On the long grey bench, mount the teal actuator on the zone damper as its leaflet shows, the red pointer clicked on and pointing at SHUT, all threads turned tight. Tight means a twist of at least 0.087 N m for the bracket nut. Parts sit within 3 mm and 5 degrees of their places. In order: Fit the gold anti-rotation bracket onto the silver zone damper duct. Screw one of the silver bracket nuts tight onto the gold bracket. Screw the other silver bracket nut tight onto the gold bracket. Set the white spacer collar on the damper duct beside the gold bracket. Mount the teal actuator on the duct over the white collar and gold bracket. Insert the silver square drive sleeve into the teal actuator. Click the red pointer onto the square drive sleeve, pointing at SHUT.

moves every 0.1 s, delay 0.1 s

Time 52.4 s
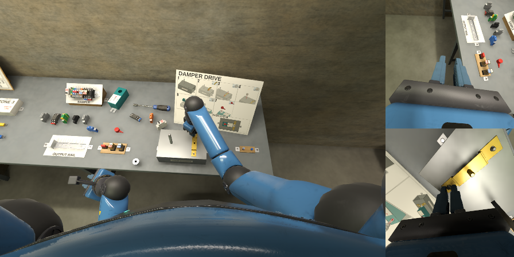C560 R504699356500600500440499420010e540645285 L405672290427564522530500596021e451638198

R501500500500500500510
R501500500500500500504
hold
hold
R501494500
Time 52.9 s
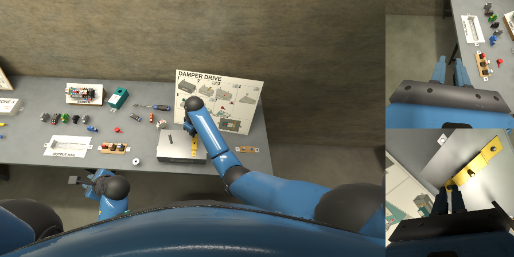C560 R504699356500600500440499420014e540645285 L405672290427564522530500596021e451638197

R502486500501501500500
R512484500502505500510
R529488500504511502500
R542493499505516503500
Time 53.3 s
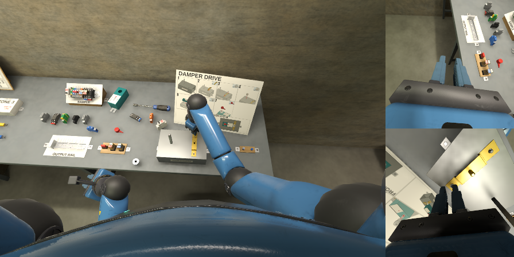C560 R509694356499600502436501423015e542645284 L405672290427564522530501596021e451638197

R550497499505519502500
R552501498504520502500
R551504496503520501500
R549508492501520500500
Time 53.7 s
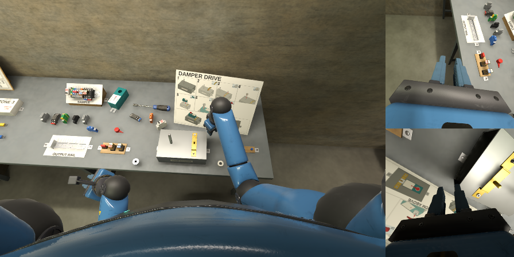C560 R530693356497599510416503445024e550650275 L404672290427564522530500596021e451638198

R548512489499521500500
R547516486498521500500
R545519484497520500500
R543521482495520500500
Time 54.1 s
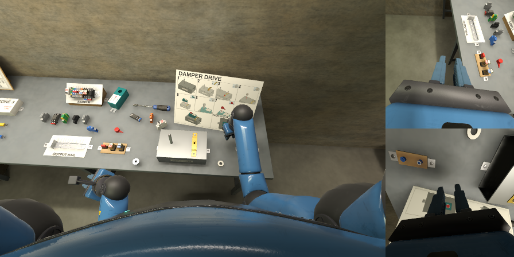C560 R552699350499600509403501474024e556651267 L405672290427564522530500595021e451638197

R541523481494520500500
R535520483495517500500
R525514487496513500500
R515508493498508499500
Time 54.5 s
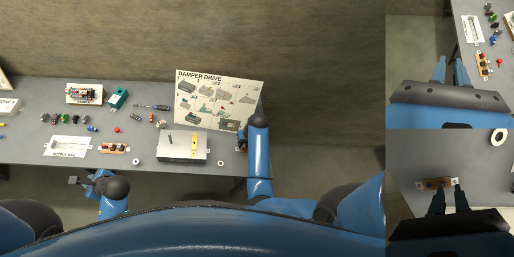C560 R568708343499600501400499501024e558652263 L405672290427564522530500595021e451638197

R506503497499503499500
hold
hold
hold
R500500501
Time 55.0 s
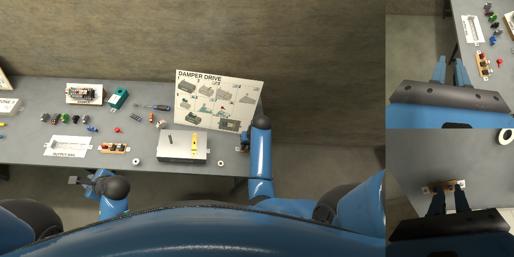C560 R571710341500600500400500506024e558652262 L405672290427564522530500596021e451638197

R500504501
R499510500
R499512499501500500500
R499510499
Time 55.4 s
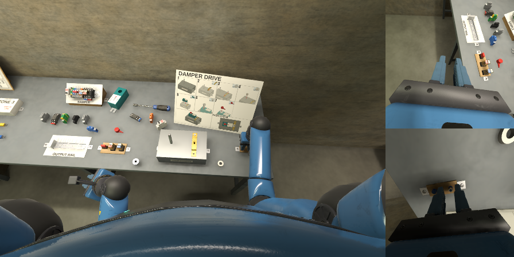C560 R571713341500600500400500506024e558652263 L405672290427564522530501596021e451638197

R499508500
R499507500
R500505500
hold
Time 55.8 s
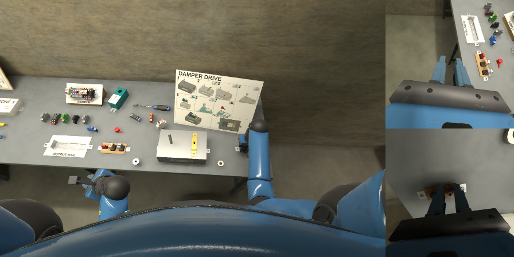C560 R570716341500600500400500506024e558652262 L405672290427564522530500596021e451638198

hold
R500499500500500500476
hold
R500500500
hold
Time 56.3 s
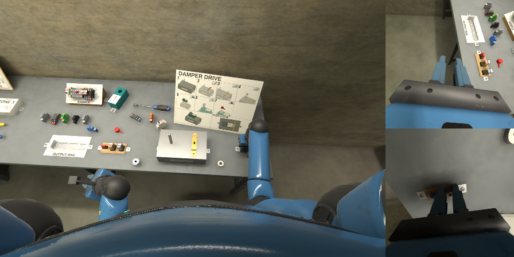C560 R570717341500600500400500506011e558652262 L405672290427564522530500596021e451638198

hold
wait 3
R499490500
R496479500501498500500
R484472498502489500500
